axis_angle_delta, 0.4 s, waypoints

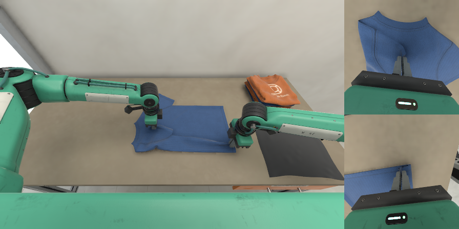R 409 -272 832, 0 1 -100, -100 0 0, 4. L 500 87 839, -1 1 -100, 100 0 -1, 4. Base. Head 0 52. Camera 130 -1 1407, 61 0 -79, 0 -100 0

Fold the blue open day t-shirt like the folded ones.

right position: 0.1 0.0 -0.2; gripper: 0.6
left position: 0.1 0.1 -0.8; rotation: 0.13 -0.85 0.51 0.1; gripper: 0.6
base: 0.0 0.0 0.0
